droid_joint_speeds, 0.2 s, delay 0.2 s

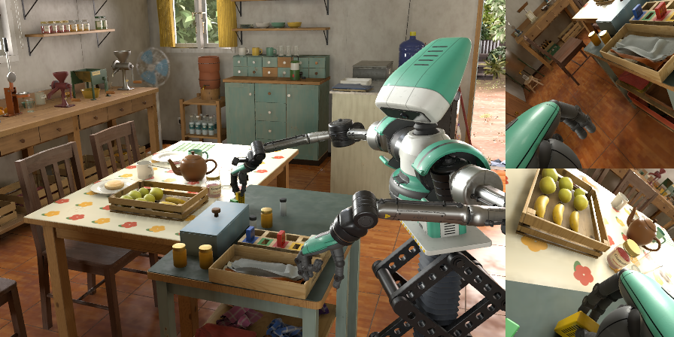R joints 85 64 -89 66 55 -59 65, 596 -566 867, 0 -1 -100, 63 -77 1, 11, tips 15 31 124, 24 58 126, 6 57 126, -10 41 60, -21 40 55. L joints 79 103 -69 110 116 -61 -36, 412 417 1003, 0 -1 -100, -78 63 0, 57, tips 15 -11 124, 24 -83 125, 6 -83 125, -10 -40 66, -22 -39 59. Torso joints 242. Base. Camera 590 1484 1594, -2 -96 -29, -100 3 -2

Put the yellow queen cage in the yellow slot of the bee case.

[0.05, 0.03, 0.04, 0.05, 0.01, -0.08, -0.04, 1.00, 0.000, 0.000, 0.000, 0.000, 0.000, 0.000, 0.000, 0.000, 0.000, 0.000, 0.001, -0.007, -0.001, 0.001, -0.005, 0.00, 0.00, 0.00, 0.00, 0.00, 0.00, 0.00, 0.41, 0.000, 0.000, 0.000, 0.000, 0.000, 0.000, 0.000, 0.000, 0.000, 0.000, 0.000, 0.000, 0.000, 0.000, 0.000, 0.000, 0.000, 0.000, 0.00]
